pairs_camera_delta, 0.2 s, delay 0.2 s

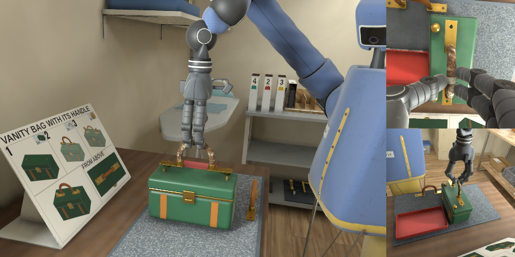R 9 28 848, -4 96 26, -23 25 -94, 9, tips 0 -16 176, 15 16 178, -15 16 178. Camera 496, 5 -96 -27

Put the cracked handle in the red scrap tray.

position x=+1 y=-5 z=-2 rotation rx=+0.0 ry=+0.0 rz=-0.1 grip=-9 thumb thumb_x=+0 thumb_y=+9 thumb_z=-4 index index_x=+0 index_y=-8 index_z=-3 middle middle_x=+0 middle_y=-9 middle_z=-3
